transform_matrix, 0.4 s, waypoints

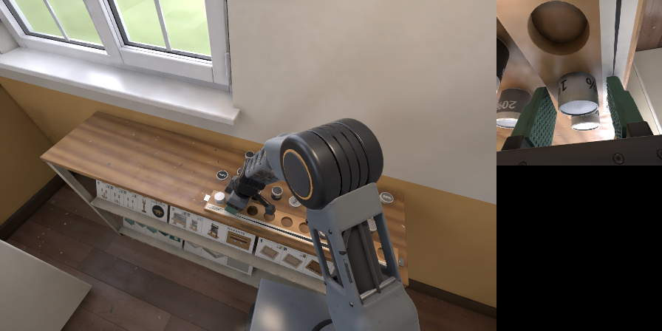R 398 332 40, 3 34 -94, -100 9 0, 54. Base. Camera 14 186 718, 62 16 -77, 25 -97 0
matrix: -0.087 -0.996 0.033 0.398 -0.935 0.093 0.342 0.332 -0.343 -0.002 -0.939 0.040; gripper: 0.054
base: 0.000 0.000 0.000

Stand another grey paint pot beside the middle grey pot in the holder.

matrix: -0.089 -0.996 0.022 0.431 -0.974 0.092 0.205 0.339 -0.206 -0.003 -0.979 0.074
